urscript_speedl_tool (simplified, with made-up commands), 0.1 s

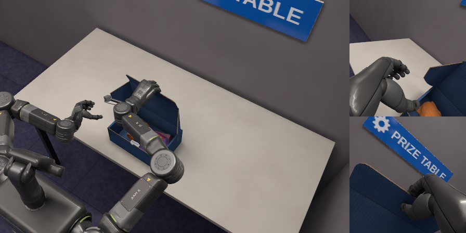R -55 1134 976, 38 71 59, 38 -70 60, 0, tips 16 36 124, 23 50 125, 4 50 124, -13 50 122, -27 54 109. L -303 1243 936, 68 57 46, 56 0 -83, 66, tips 15 -6 125, 21 -87 126, 4 -87 126, -13 -88 122, -27 -90 109. Base. Camera 2297, 3 81 59, 100 -4 0

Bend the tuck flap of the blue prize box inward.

right: speedl(in_tool([0.002, -0.031, -0.022, -0.34, 0.02, 0.02]), a=5)
right: rq_move(255)
right: set_thumb([0.000, 0.000, 0.000])
right: set_index([0.000, 0.000, 0.000])
right: set_middle([0.000, 0.000, 0.000])
right: set_ring([0.000, 0.000, 0.000])
right: set_little([0.000, 0.000, 0.000])
left: speedl(in_tool([0.000, 0.000, 0.000, 0.00, 0.00, 0.00]), a=5)
left: rq_move(78)
left: set_thumb([0.000, 0.000, 0.000])
left: set_index([0.000, 0.000, 0.000])
left: set_middle([0.000, 0.000, 0.000])
left: set_ring([0.000, 0.000, 0.000])
left: set_little([0.000, 0.000, 0.000])
set_base([0.000, 0.000, 0.00])
